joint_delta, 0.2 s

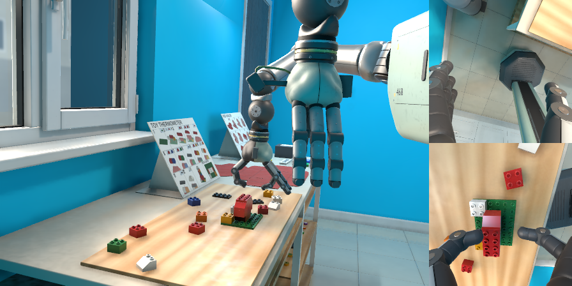R joints 105 56 -124 120 -67 -5 -19, 440 -295 100, 4 -1 -100, -98 18 -4, 44, tips 0 -32 129, 23 103 129, 0 30 130, -23 103 129. L joints 139 58 -126 133 -79 22 -111, 395 291 279, 0 0 -100, 0 -100 0, 126, tips 0 76 145, 23 -74 147, 0 -74 147, -23 -74 147. Torso joints 744. Base. Camera 501 864 373, 6 -99 -12, -100 -6 5

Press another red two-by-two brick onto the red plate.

R485573489509503480386501t500499500i500500500m500501500r500499500 L499500499499501499500500 B500500500
